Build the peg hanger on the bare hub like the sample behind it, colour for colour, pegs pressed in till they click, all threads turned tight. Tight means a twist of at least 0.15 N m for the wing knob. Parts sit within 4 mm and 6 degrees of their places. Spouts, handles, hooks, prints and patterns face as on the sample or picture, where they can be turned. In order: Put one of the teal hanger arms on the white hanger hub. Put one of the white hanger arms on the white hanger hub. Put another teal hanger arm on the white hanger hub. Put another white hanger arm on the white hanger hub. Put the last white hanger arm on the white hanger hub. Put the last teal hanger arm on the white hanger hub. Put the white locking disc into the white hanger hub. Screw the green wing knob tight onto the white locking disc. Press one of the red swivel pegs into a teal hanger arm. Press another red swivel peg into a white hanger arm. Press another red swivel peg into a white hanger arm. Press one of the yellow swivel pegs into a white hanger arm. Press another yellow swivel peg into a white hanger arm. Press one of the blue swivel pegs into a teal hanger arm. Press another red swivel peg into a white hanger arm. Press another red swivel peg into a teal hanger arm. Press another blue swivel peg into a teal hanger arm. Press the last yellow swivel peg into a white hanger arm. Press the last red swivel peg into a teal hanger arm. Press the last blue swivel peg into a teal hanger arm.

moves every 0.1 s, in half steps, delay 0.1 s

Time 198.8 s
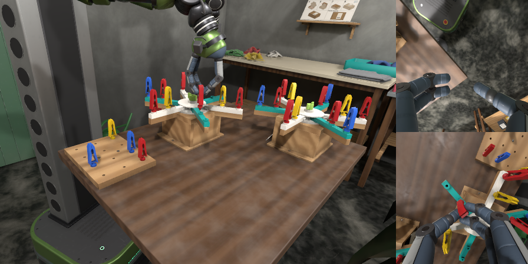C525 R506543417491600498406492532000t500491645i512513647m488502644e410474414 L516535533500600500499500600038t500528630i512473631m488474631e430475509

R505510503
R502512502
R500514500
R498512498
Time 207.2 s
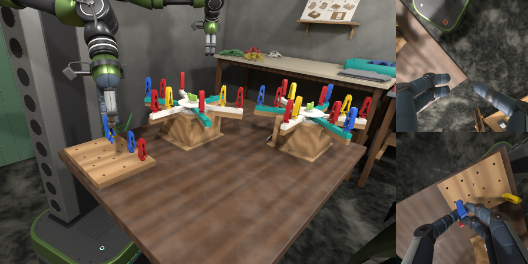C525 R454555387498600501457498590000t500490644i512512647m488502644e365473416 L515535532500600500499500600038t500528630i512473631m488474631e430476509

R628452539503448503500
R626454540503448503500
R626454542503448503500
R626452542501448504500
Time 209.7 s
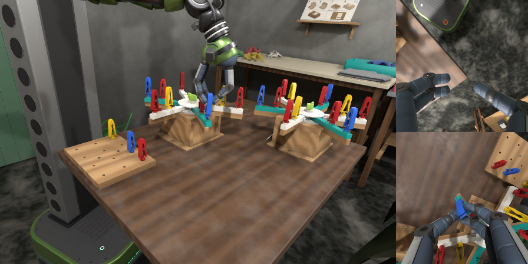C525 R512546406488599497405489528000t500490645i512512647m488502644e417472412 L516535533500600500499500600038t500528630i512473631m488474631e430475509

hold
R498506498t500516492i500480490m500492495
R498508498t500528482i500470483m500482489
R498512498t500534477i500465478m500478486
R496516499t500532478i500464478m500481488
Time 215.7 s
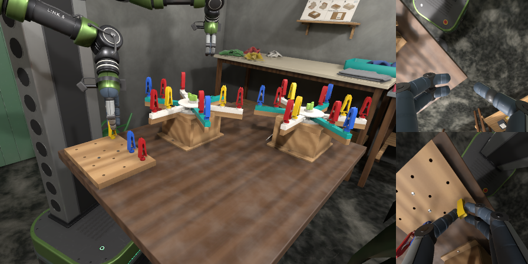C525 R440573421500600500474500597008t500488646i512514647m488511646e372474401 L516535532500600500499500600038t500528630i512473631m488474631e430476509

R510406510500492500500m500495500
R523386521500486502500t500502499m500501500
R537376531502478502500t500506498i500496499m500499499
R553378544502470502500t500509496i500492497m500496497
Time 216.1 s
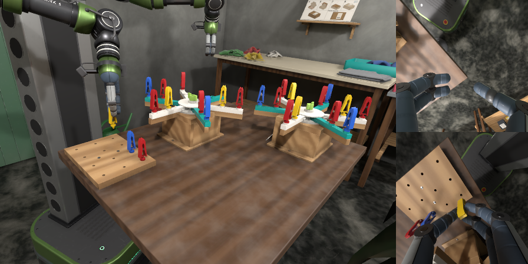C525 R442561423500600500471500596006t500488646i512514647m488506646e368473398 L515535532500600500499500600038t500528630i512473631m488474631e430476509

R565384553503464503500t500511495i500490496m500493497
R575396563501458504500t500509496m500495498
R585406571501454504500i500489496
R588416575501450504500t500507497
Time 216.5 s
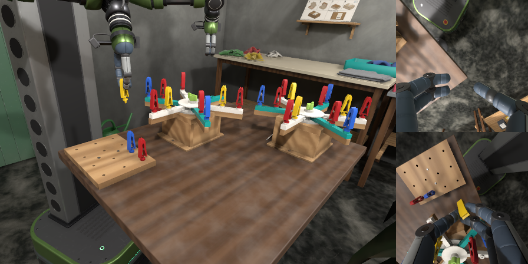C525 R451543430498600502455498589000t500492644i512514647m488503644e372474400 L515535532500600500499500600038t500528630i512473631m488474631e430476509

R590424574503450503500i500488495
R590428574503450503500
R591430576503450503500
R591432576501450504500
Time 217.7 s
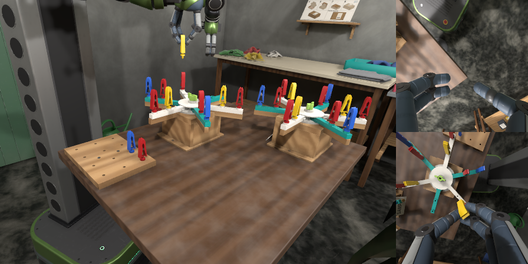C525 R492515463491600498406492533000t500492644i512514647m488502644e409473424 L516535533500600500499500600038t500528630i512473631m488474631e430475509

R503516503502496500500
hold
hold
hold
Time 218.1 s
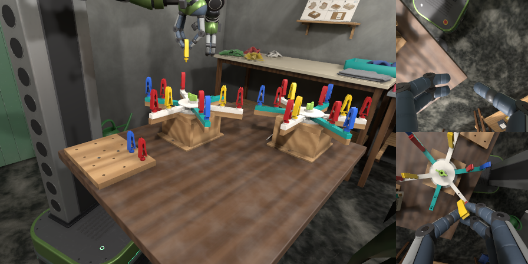C525 R494518465491600499405491529000t500492644i512514647m488502644e410473425 L516535533500600500499500600038t500528630i512473631m488474631e430475509

Rt500506498i500488495
hold
hold
R494498499
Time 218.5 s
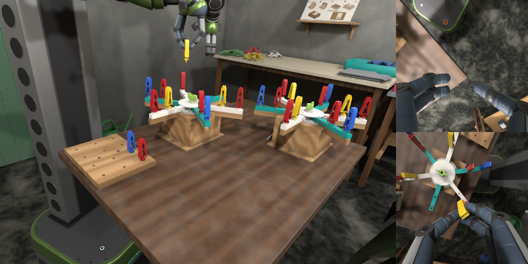C525 R494518465491600499405491529000t500491645i512514646m488502644e410473425 L516535533500600500499500600038t500528630i512473631m488474631e430476509

hold
hold
R496498499
hold
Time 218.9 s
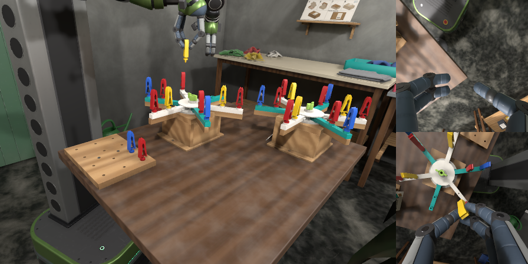C525 R494518465491600499405491529000t500491645i512514646m488502644e410473424 L516535533500600500499500600038t500528630i512473631m488474631e430475509

hold
R498502498 L498502498
R498514498e500514500 L498512498e500514500
R496530499e500532500 L496530499e500532500
R496550499e500548500 L496550499e500548500
R498564498e500556500 L498564500e502556500
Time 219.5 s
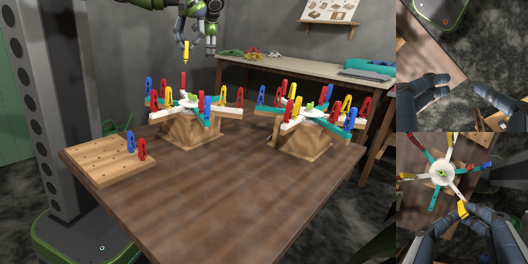C525 R494520465491600499405491529000t500491645i512514646m488502644e410475424 L516537533500600500499500600038t500528630i512473631m488474631e430477509

R498568498e500558500 L498566500e502558500
R498564498e500558500 L498562500e502558500
R498558498e500558500 L498558498e500558500
R496554501e500558500 L496554499e500558500
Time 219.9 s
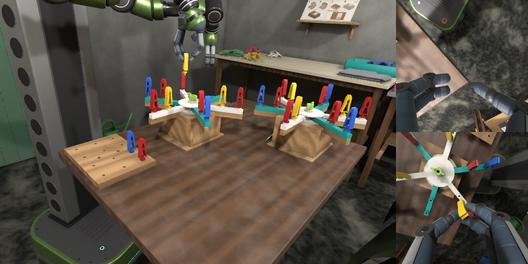C525 R494530465490600499405491529000t500491645i512514646m488502644e410483424 L516547533500600500499500600038t500528630i512473631m488474631e430486509

R496554501e500558500 L496554499e500558500
R498552500e500558502 L498552498e500558500
R498546498e502558502 L498546500e500558500
R498530498e502544502 L498530500e500546500
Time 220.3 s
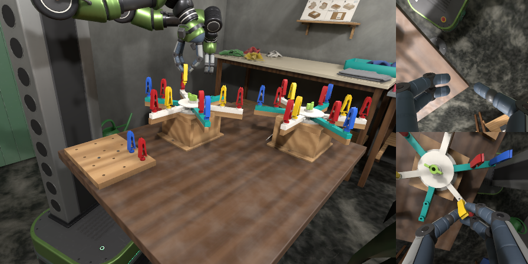C525 R494539465491600499405491529000t500491645i512514646m488502644e410492424 L516556533500600500499500600038t500528630i512473631m488474631e430495509

hold
L498504498
hold
hold
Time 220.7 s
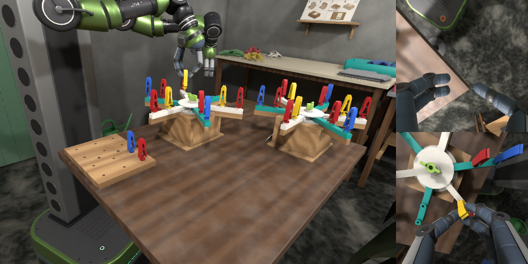C525 R494543465491600499405491529000t500491645i512514646m488502644e410498424 L516560533500600500499500600038t500528630i512473631m488474631e430500509

R500504500500502498500
R504506499499504496500
R504510499501506494500
R500512500501504496500
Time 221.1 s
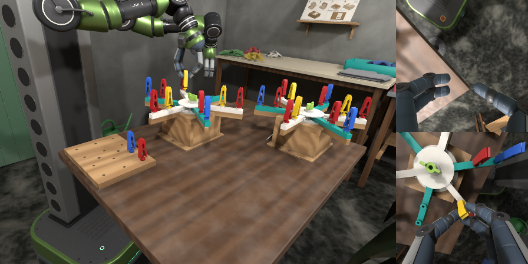C525 R494543465492600499405492530000t500491645i512514646m488502644e410498424 L516560533500600500499500600038t500528630i512473631m488474631e430500509

R498514498
R496514499
hold
hold
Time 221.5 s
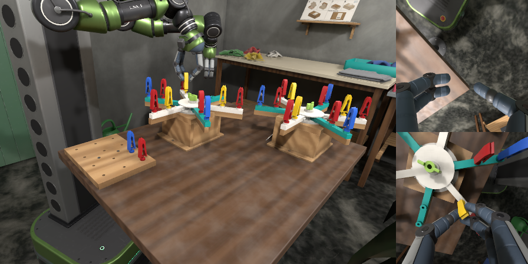C525 R494546465493600499405494531000t500491645i512513646m488502644e409498424 L516560533500600500499500600038t500528630i512473631m488474631e430500509

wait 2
R498504500t500516492i500480491m500491495
R498506498t500528482i500471484m500481488
R498510498t500533477i500466480m500477485
R497514497i500465479m500480487
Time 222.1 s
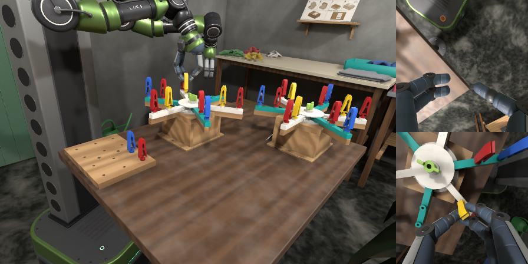C525 R494546465493600499405494531000t500493644i512513646m488498642e409498424 L516560533500600500499500600038t500528630i512473631m488474631e430500509

R495520497t500530479
R495524497t500530480m500483489
R495526497i500464479
R495526497
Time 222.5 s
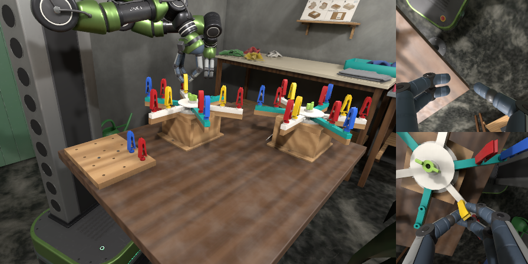C525 R494547465493600499405494531000t500494643i512514646m488496641e409498424 L516560533500600500499500600038t500528630i512473631m488474631e430500509

hold
Rt500532476i500467483
hold
hold
R493510497t500517490i500482493m500491495
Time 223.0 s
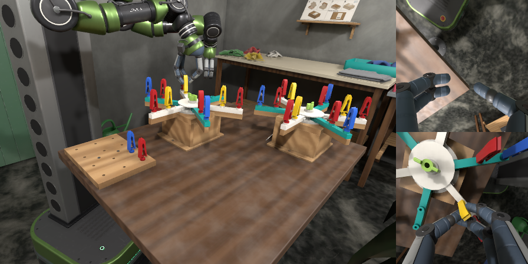C525 R495549465493600499405494531000t500495642i512514646m488496641e409498424 L515560533500600500499500600038t500528630i512473631m488474631e430500509

R493504497t500499500i500499500m500499500
Rt500498501i500501500m500501500
R493504497t500498500i500502500m500502500
Rt500498500i500503500m500504500
R496496499t500492501i500507500m500514502
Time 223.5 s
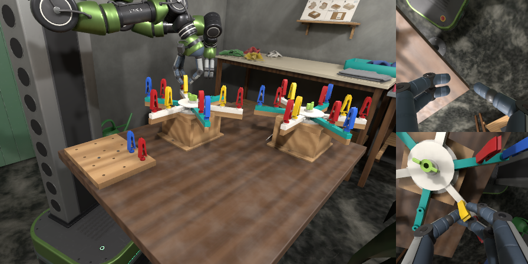C525 R494549465493600499405493531000t500491643i512517646m488497641e409498424 L516560533500600500499500600038t500528630i512473631m488474631e430500509

R496478499t500490502i500509500m500519504
R495456495500502500500t500490502i500506500m500519505
R490438475500508498500i500500501m500515503
R483430452500518498500t500496501i500497500m500507502
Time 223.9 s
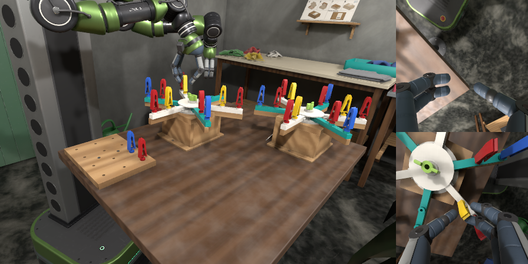C525 R494547464493600499405494531020t500482644i512524646m488514645e409498424 L516560533500600500499500600038t500528630i512473631m488474631e430500509

R472442420500532498500
R460460394500542498500
R454476377500548498500i500499500
R451482370499550496500
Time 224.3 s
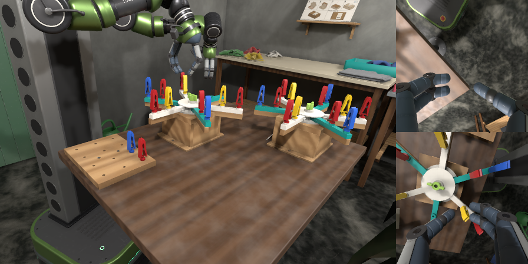C525 R491538455494600500410495544026t500479645i512522647m488521646e405499420 L516560533500600500499500600038t500528630i512473631m488474631e430500509

R452484367497552497500
R452486367497552497500
R452490367497552497500
R450494368497552497500
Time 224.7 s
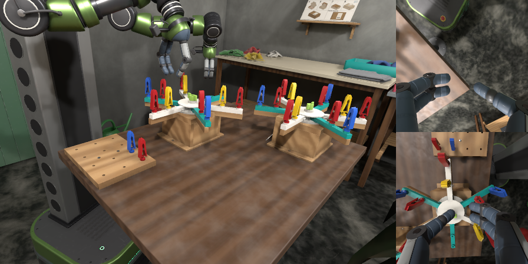C525 R484535434496600501425496567026t500478645i512521647m488521646e396501414 L516560532500600500499500600038t500528630i512473631m488474631e430500509

R450502368497552497500
R452514367497552497500
R453534371496552499500
R454554377496550499500
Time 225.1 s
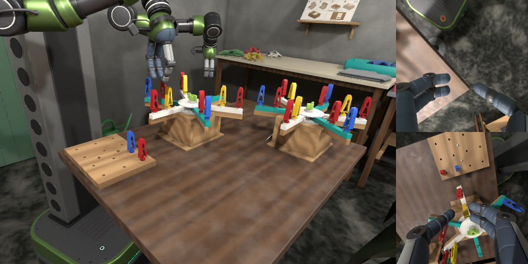C525 R477535414498600502447498585026t500478645i512521647m488521646e387501411 L516560532500600500499500600038t500528630i512473631m488474631e430500509

R460582394496542499500
R467606415498534498500
R477626444498522498500
R485632469498514498500
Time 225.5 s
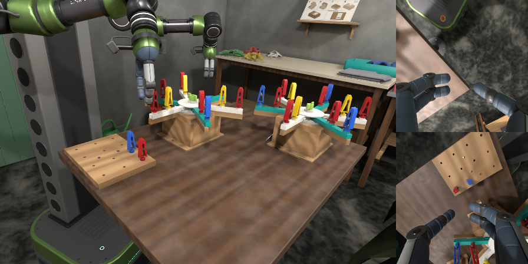C525 R471546396499600501469499595026t500478645i512521647m488521646e380500411 L516560532500600500499500600038t500528630i512473631m488474631e430500509

R493622485
R495606495
R498584498
R496566501
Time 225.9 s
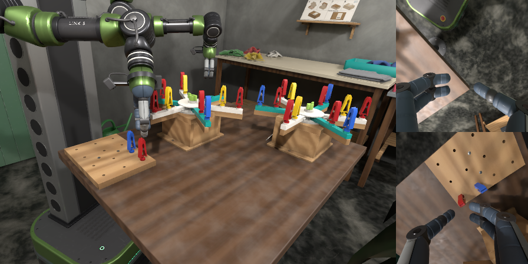C525 R470565392499600500474500597026t500478645i512521647m488521646e380500412 L516560532500600500499500600038t500528630i512473631m488474631e430500509

R498542500
hold
hold
R498502500
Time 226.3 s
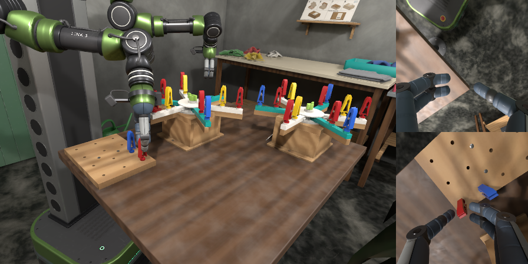C525 R469574392499600500474500597026t500478645i512521647m488521646e381501412 L516560532500600500499500600038t500528630i512473631m488474631e430500509

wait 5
R500500502
hold
hold
R498498500
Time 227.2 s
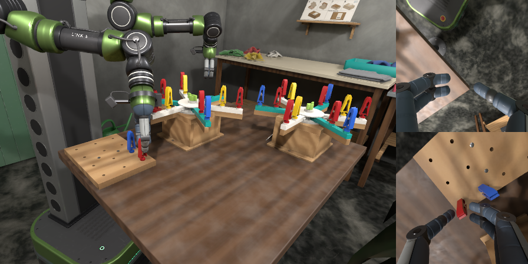C525 R470574392500600500474500597026t500478645i512521647m488521646e381501412 L516560532500600500499500600038t500528630i512473631m488474631e430500509

hold
hold
R496496501
R496494499
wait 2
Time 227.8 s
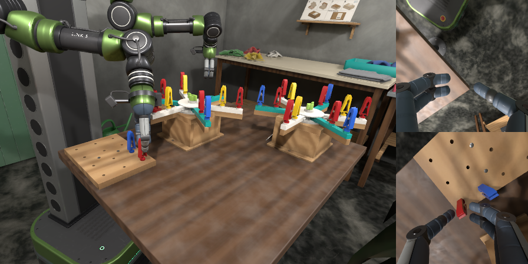C525 R469574392500600500474500597026t500478645i512521647m488521646e381501412 L516560532500600500499500600038t500528630i512473631m488474631e430500509

hold
hold
R498500500t500505500i500495500m500495500
R498502500
Ri500495500m500495500
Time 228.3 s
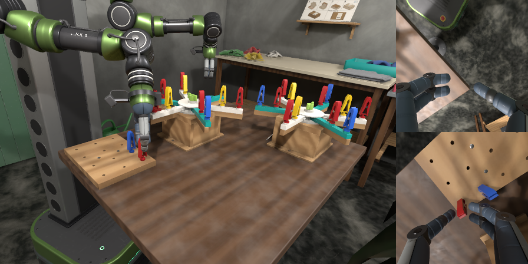C525 R469573392500600500474500597022t500481645i512519647m488519647e380500412 L516560532500600500499500600038t500528630i512473631m488474631e430500509

Rt500505500i500495500m500495500
Rt500505500i500495500m500495500
Rt500505500i500495500m500495500
Rt500505500i500495500m500495500
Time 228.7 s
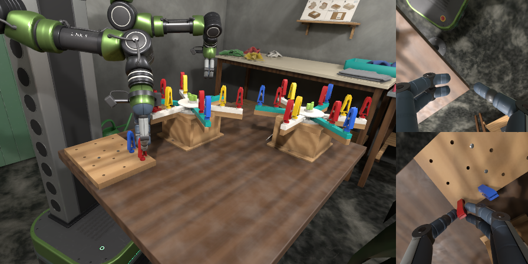C525 R469574392500600500474500597010t500486645i512513647m488513647e380501412 L516560532500600500499500600038t500528630i512473631m488474631e430500509

R498496500t500499500i500499500m500495500
R498482500t500499500m500495500
R498464500i500500499m500495500
R498432500t500506498i500496498m500498499
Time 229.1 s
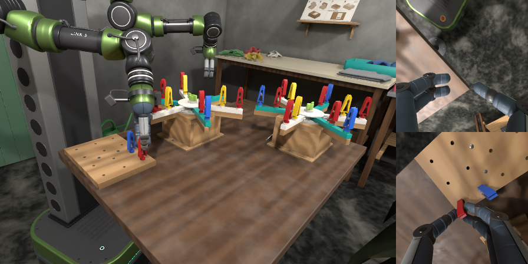C525 R469573392500600500474500597007t500486646i512513647m488507647e380500412 L516560532500600500499500600038t500528630i512473631m488474631e430500509

R498404502t500510496i500493497m500497497
R504380509t500512495i500490496m500495496
R510370518t500509496i500489496m500496498
R524370536500500502500i500488496
